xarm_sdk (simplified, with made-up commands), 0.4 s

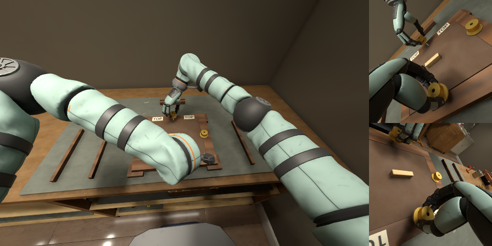R 583 0 76, 0 0 -100, -57 82 0, 21, tips 13 22 104, 20 54 105, 5 55 105. L 386 0 75, 0 0 -100, -98 -19 0, 21, tips 13 -21 104, 20 -55 105, 5 -55 105. Base. Camera 184 -8 461, 66 -8 -75, -9 -100 2
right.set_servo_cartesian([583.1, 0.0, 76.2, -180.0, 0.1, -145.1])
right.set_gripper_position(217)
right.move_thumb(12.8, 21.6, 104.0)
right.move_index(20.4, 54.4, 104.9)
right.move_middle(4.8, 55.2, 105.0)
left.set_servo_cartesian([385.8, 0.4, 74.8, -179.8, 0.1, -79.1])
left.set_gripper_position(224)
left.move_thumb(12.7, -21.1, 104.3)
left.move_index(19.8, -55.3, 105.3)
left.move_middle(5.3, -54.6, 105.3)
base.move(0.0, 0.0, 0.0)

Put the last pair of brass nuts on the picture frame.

right.set_servo_cartesian([583.8, -1.2, 65.0, -179.9, 0.1, -145.1])
right.set_gripper_position(62)
right.move_thumb(13.6, 34.3, 100.4)
right.move_index(19.3, 48.6, 103.3)
right.move_middle(5.5, 48.9, 102.8)
left.set_servo_cartesian([385.3, -0.4, 64.1, -179.7, 0.1, -79.1])
left.set_gripper_position(66)
left.move_thumb(14.1, -34.1, 101.0)
left.move_index(18.9, -48.3, 103.4)
left.move_middle(4.8, -49.2, 103.2)
base.move(0.0, -0.2, 0.0)
